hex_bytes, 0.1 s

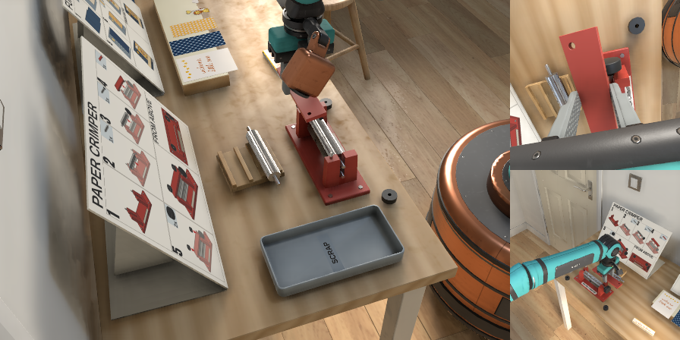R 37 634 832, -6 100 -2, 96 7 29, 40. Camera 765, -5 72 69, 100 7 0

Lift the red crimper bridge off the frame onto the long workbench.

91B7CB813789801801BE1
